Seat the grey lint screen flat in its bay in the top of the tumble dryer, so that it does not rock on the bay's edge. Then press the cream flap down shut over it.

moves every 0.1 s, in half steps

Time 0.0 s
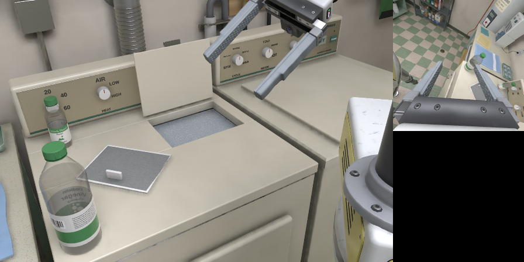C532 R506542353430557457434470569080e570427353

hold
R500504500
R500514500e500512500
R500526500e500526498
R500540500e500540498
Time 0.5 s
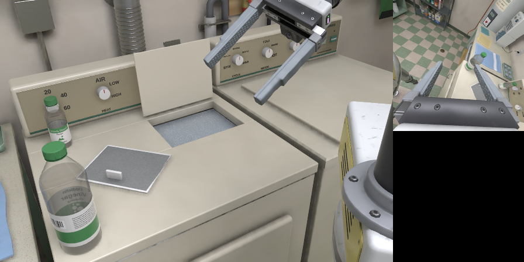C532 R506545353430557457434470569080e570430353

R500550500e499548504
R500558500e501554510
R500556500e501552508
R500550500e500548502
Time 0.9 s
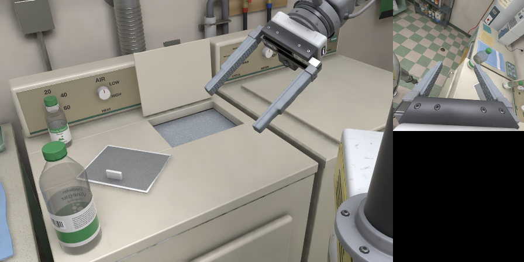C532 R506555353430557457434470569080e570440355

R500544500e500544498
R500544500e500544500
R500542500e500542498
R500544500e500544498
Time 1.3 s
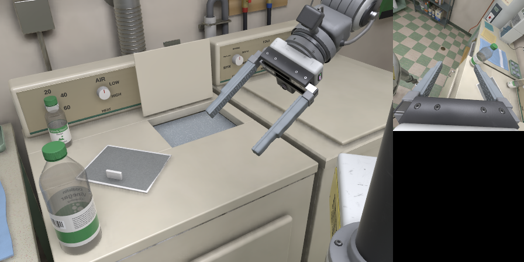C532 R506564353430557457434470569080e570449355

R500546500e500546500
R500544500e500546498
R500546500e500546500
R500546500e500546500
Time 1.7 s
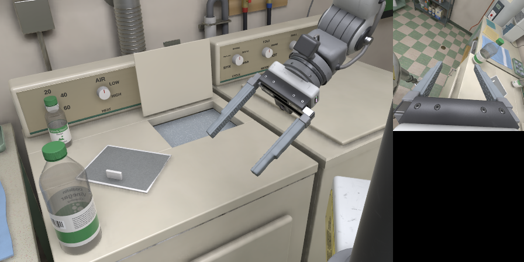C532 R506573353430557457434470569080e570458355

R500546500e500546500
R500538500e499542492
R500528500e500534484
R500518500e500522488
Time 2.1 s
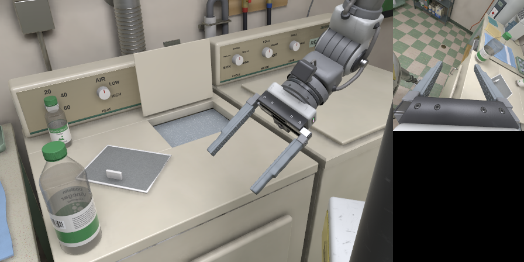C532 R506581353430557457434470569080e570466353

R500506500
hold
hold
hold
R488506511500506498460
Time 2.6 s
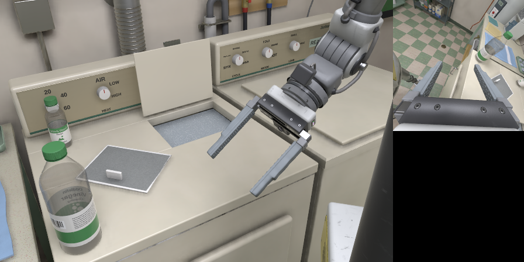C532 R506582353430557457434470569080e570467353

R472512524501512496460
R452520540499520494460
R438526552499526490473
R427532560500534488500
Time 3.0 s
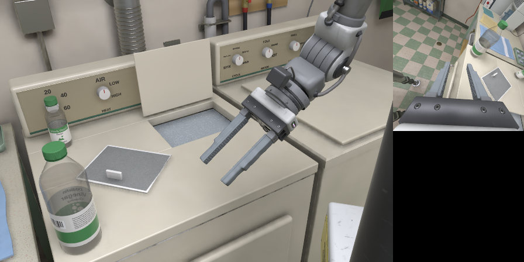C532 R498585360428560466441473576036e567469356

R424534564500538486500
R427534562498540486500
R429532561498540486500
R431530557496540483500
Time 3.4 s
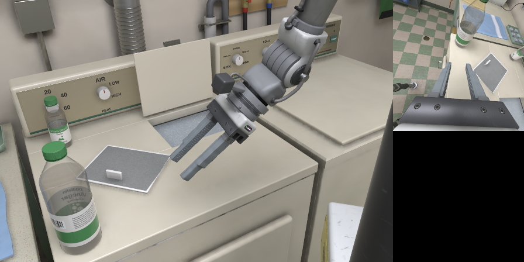C532 R483592372427567484460479589036e560473360

R434528555496540483500
R436524554494540483500
R442522553494540483500
R442518551494540483500
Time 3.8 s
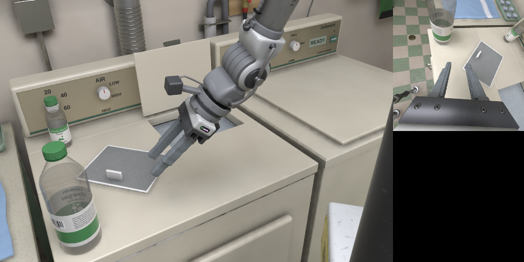C532 R470597382434575500483486598036e552476362

R445516547492538485500
R452514540492534485500
R460510539492530487500
R463504537491530489500
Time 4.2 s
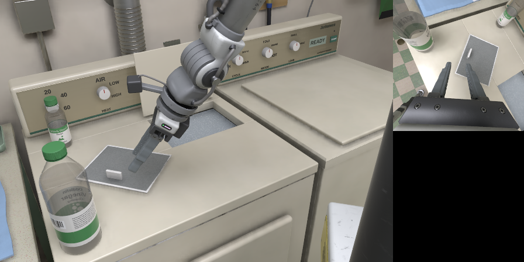C532 R459600390443582510505491599036e549483369

R463498545489532488500
R461498537488532486500
R469498534488528488500
R479498523489522490500
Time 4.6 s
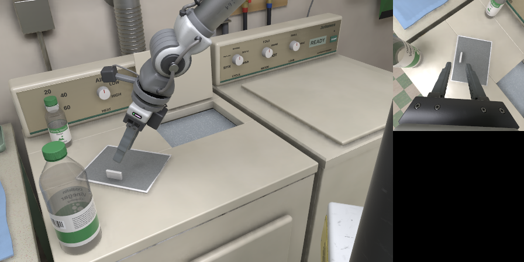C532 R452600398453587514526498597036e550493379

R488498512
hold
hold
hold
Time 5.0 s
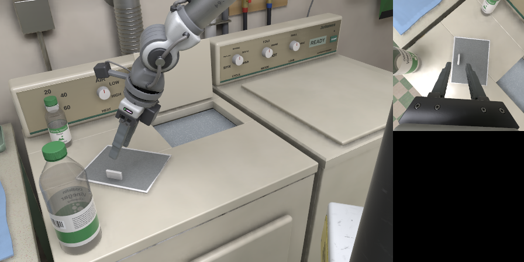C532 R451600399456589514531500595036e548495379

R496514501
R489528505502500502500
R483546508501500504500
R479556509501502506500
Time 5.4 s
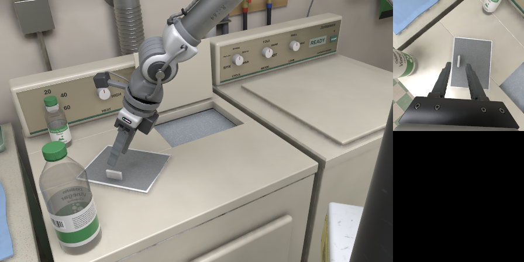C532 R449606400454588515531500595036e545497380

R478560511
R479556509502500502500
R485544508
R487532504
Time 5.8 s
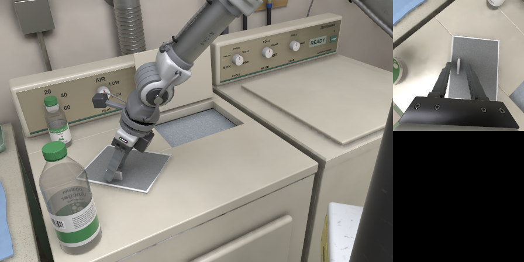C532 R445616402453587515531500595036e538504381

R494516503
R498506502
hold
R500500498
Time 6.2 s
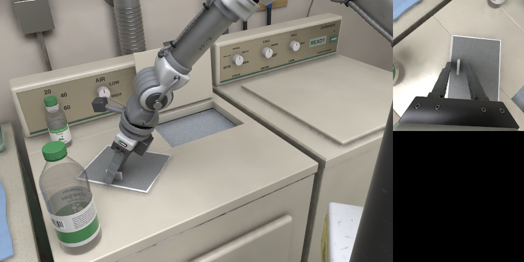C532 R444618402453587516531500595036e537505381

hold
R500500500500500502464
hold
R500500500500500500500
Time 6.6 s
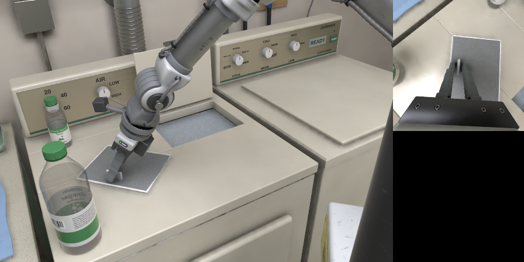C532 R444618402452587515531500595012e537505381

hold
hold
hold
R502492500
R502478502
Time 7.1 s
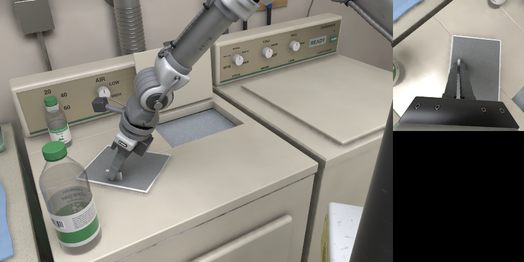C532 R444618402453587515531500595005e537505381

R507466507500498500500
R514460512500494500500
R527468522500488500500
R540480532500484500500
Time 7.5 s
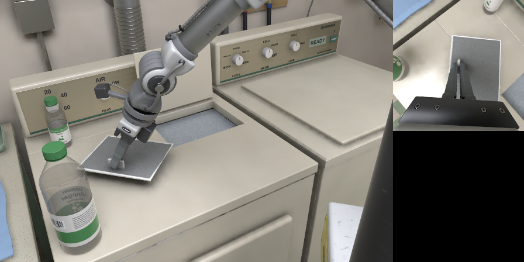C532 R447611404452587514527500596005e544504384

R554494546500478500500
R569498558500472500500
R577500569500466500500
R579502572500464502500
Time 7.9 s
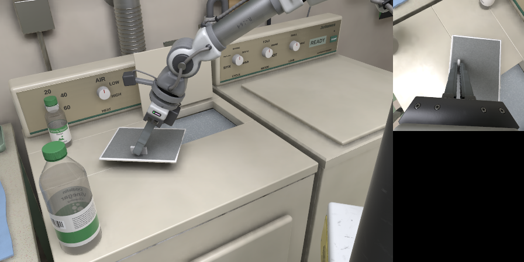C532 R459610415451587505510500600005e564514394

R576504575500464502500
R576506577500464500500
R574508579500462500500
R574510581502462500500
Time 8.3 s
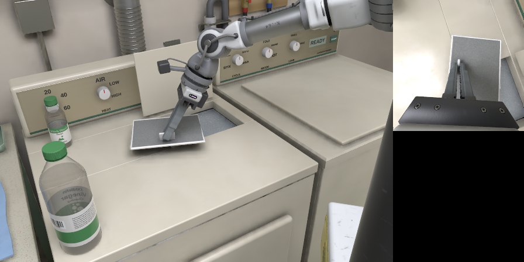C532 R474611430451587492485501599005e579531400

R571510583502464500500
R567510584502466498500
R560512579500468498500
R551512570500472500500
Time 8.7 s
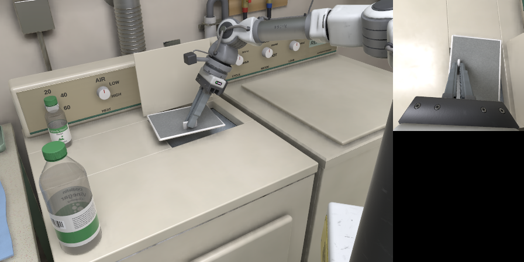C532 R487613447454587481463501593005e577543401

R541510554502478500500
R529506540502484500500
R517504525502490498500
hold
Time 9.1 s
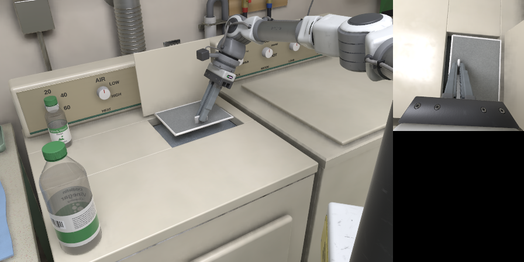C532 R493614455456587475451500587005e569548401

hold
hold
hold
hold
R502510500
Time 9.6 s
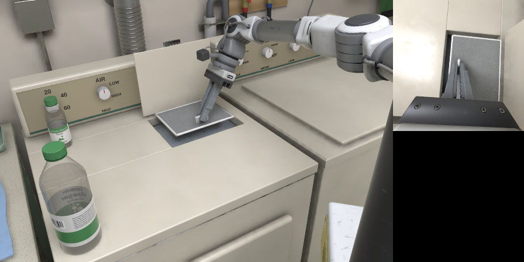C532 R493615456457587476451500587005e568548401

R500522500
R500534502
R500538502
R500538500
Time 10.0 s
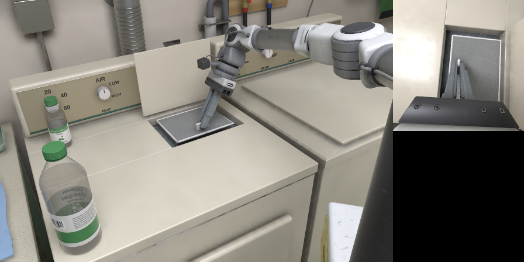C532 R494621456457587476451500587005e567552401

R500534498
R500526500
R500522502
hold
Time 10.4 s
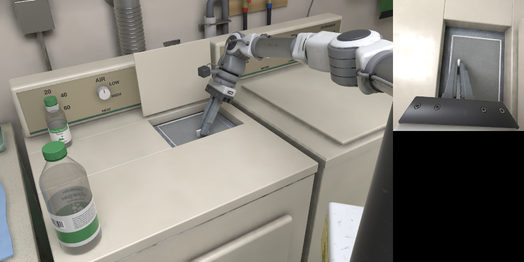C532 R494626456457587476451500587005e566555400

R500508500
hold
hold
R500508500500500500522
hold
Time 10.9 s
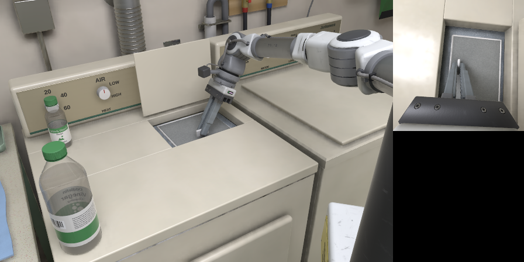C532 R494626456457587476451500587014e566555400

hold
R500500500
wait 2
R497486506500502500540
R494470511500506500540
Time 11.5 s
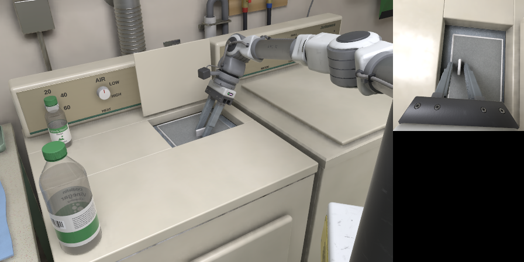C532 R493626456456587476451500587033e565555400

R489446521500514502540
R484434526502522502530
R482428528502530502500
R482430528501536504500
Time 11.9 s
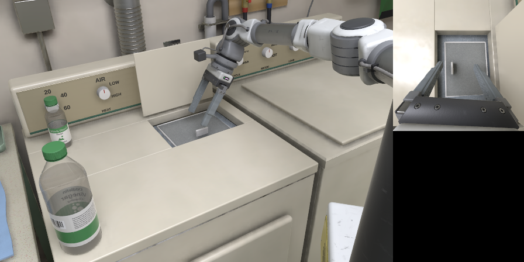C532 R491614461453586483464499593077e567549401

R484438526501540504500
R486446526501540504500
R487452522499538504500
R487454522501538504500
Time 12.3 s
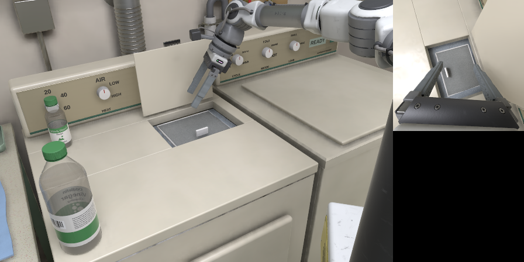C532 R488603466448585497490498599077e573541401

R487456522501540504500
R489454523501540504500
R489454523501540504500
R489454521501540504500
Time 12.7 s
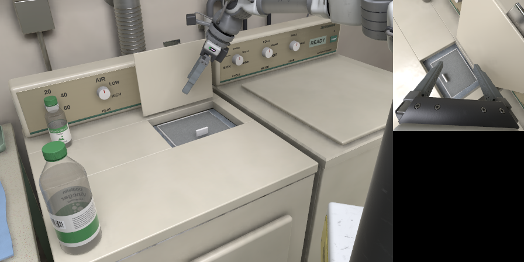C532 R485594470446584512517497598077e576532400

R489454521501540504500
R491456523501538504500e489446488
R489456521501538504500
R491454521501540504500
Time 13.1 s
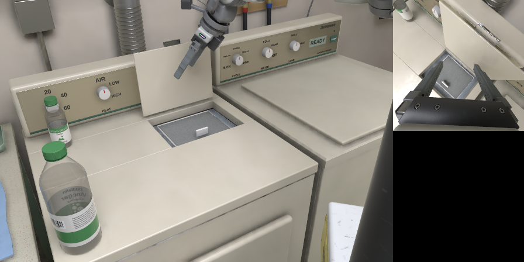C532 R483586474449582525540497592077e575522398

R491454521502540502500
R491454521500540502500
R489454523500540502500
R490456525501540504500
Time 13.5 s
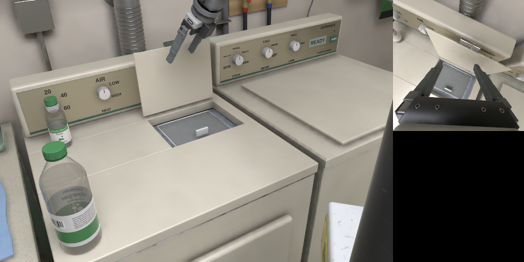C532 R481576479457581540566498575077e569513394

R488460531501540504500
R485466536501538504500
R478480545502534502500
R477496549502526502500
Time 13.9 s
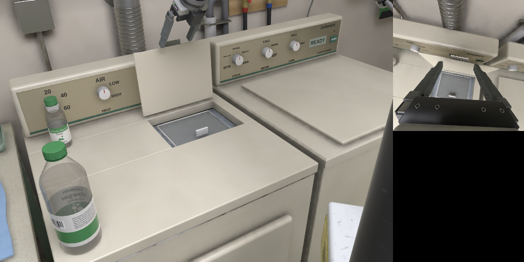C532 R478569486466580550583500556077e558511392

R478510543502516500500
R485514532500508500500
R492510517500504500500
hold
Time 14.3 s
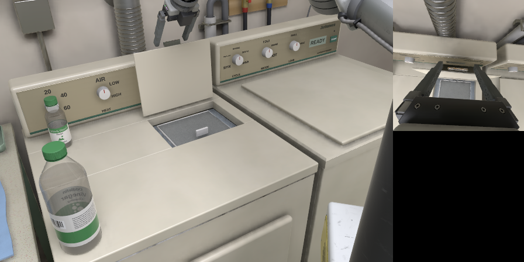C532 R474571492470580552587500549077e547520392

hold
hold
hold
R500500500500500500464
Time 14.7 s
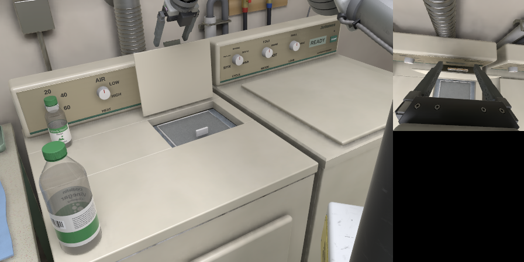C532 R474571492470579553587500549077e547519392

hold
hold
hold
hold
hold
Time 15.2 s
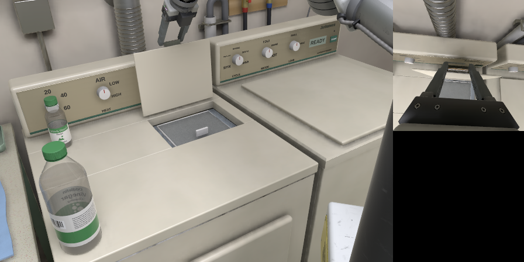C532 R474571492470579553587500549051e547519392

R505500495
R511498481
R521500463
R532502444496500497500
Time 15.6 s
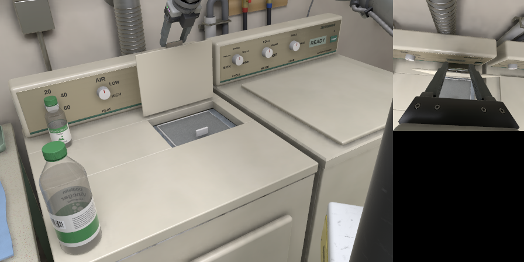C532 R477571488470579553587500549051e552514392

R540510429
R544518419494500497500
R546528416494500497500
R546538418493500495500
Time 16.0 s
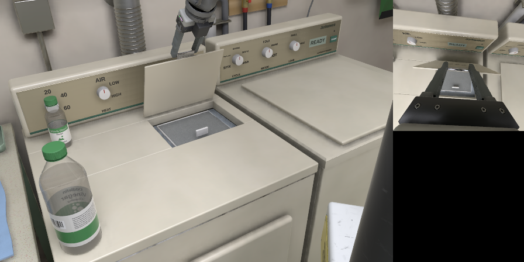C532 R485575472471581551587500549051e564499387

R543548421492500497500
R540556427493500495500
R538564433
R535570436494500497500
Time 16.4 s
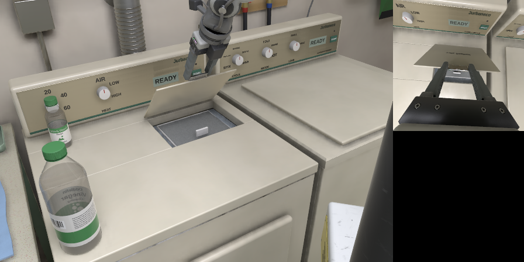C532 R492584459473583549587500549051e569491381

R532578444494500497500e486486488
R527582451494500497500
R524586459494500497500
R521588467494500497500
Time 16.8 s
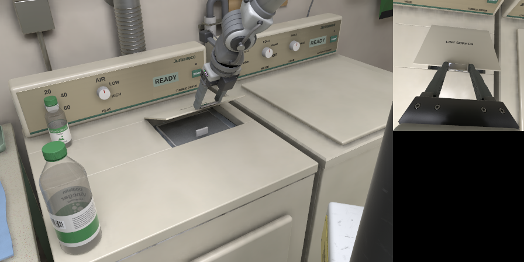C532 R499602448474585546587500549051e564489379

R516584474494500497500
R510574483494500497500
R508562489
R505550493496500497500
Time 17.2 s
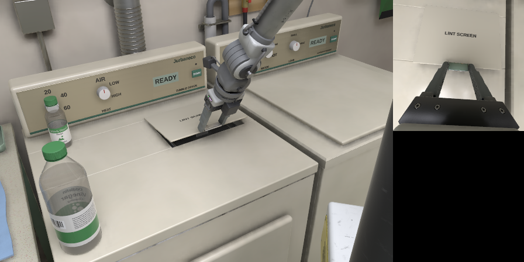C532 R500615445475586544587500549051e559494382

R505542497
R503534496
R502522498
R502516498
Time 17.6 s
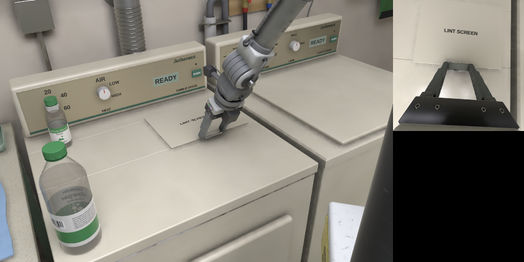C532 R500619445475586544587500549051e558497385

hold
hold
R502512498496500497529
R502508498
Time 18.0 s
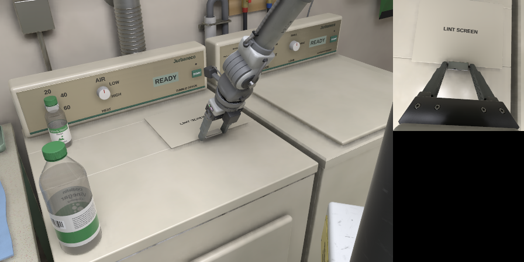C532 R501620444476587543587500549064e558497385

R498498502
R500490502
R501478496
R504466488
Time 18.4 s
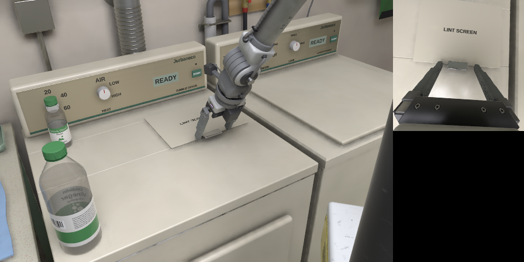C532 R501618444476587543587500549080e558496383

R509446479
R514428474
R516420470
R516426470
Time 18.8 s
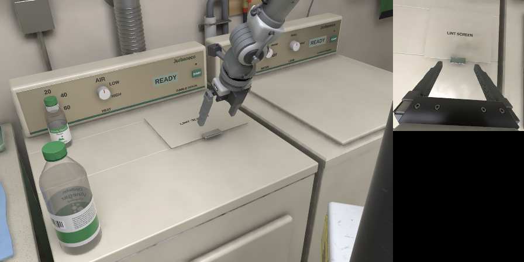C532 R504604439476587543587500549080e562486376

R513442476
R508458483
R503480492
R501492496
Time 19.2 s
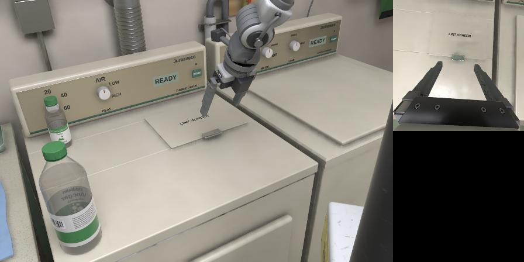C532 R506596436476587543587500549080e567480371

hold
R500500500
hold
hold
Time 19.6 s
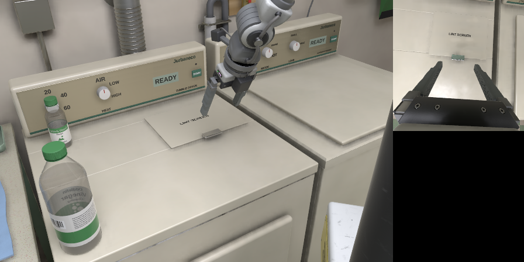C532 R506596436476587543587500549080e567479371

hold
hold
hold
hold
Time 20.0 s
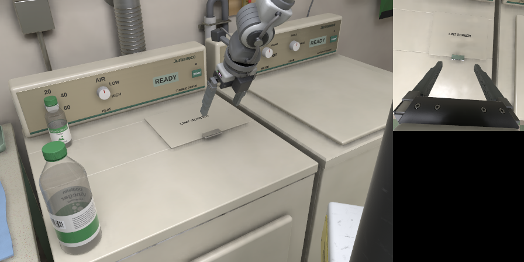C532 R506596436476587543587500549080e567480371

done
